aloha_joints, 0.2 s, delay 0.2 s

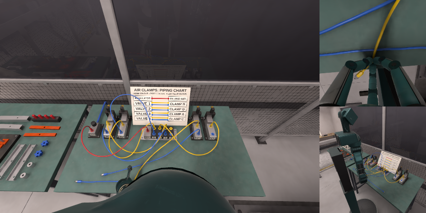R joints -80 -27 113 -21 -46 -160, 164 197 16, 15 0 -99, -39 -92 -6, 3, tips 0 -9 153, 8 5 153, -10 5 152. Torso joints 829. Base. Head 13 51. Camera 104 17 868, 61 14 -78, 22 -97 0
[-1.398, -0.477, 1.974, -0.366, -0.796, -2.800, 0.02, 0.000, -0.009, 0.153, 0.008, 0.005, 0.153, -0.010, 0.005, 0.152, 0.829, 0.000, 0.000, 0.000, 0.225, 0.889]

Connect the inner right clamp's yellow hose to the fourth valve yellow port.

[-1.402, -0.483, 2.028, -0.357, -0.852, -2.816, 0.04, 0.000, 0.008, 0.144, -0.011, -0.006, 0.140, 0.009, -0.005, 0.139, 0.829, 0.000, 0.000, 0.000, 0.227, 0.889]
